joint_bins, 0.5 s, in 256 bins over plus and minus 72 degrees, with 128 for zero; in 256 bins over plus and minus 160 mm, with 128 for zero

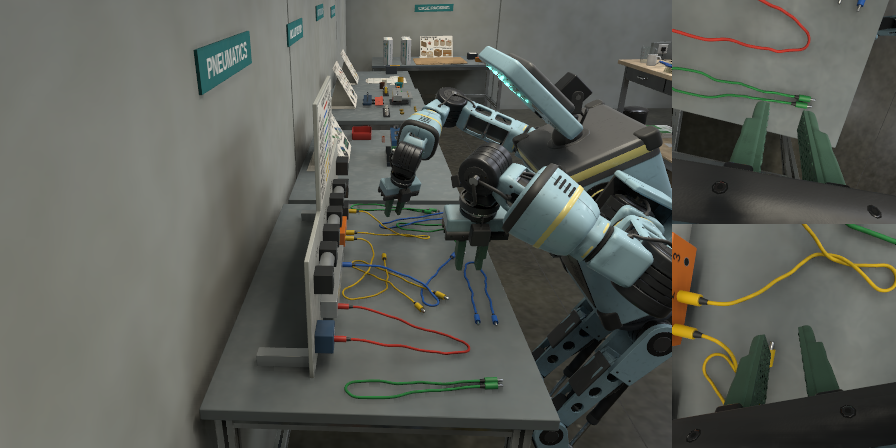R joints 141 23 -114 99 94 -90 136, 526 -167 141, 16 -35 -92, -91 -42 0, 26. L joints 143 78 -87 103 116 -108 -54, 408 416 278, 1 -25 -97, -100 -5 0, 26. Torso joints 409. Base. Camera 595 1331 761, 6 -91 -40, -100 -6 -2

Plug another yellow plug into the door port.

108 98 123 82 138 116 163 59 128 128 128 128 128 128 128 59 127 128 128 128
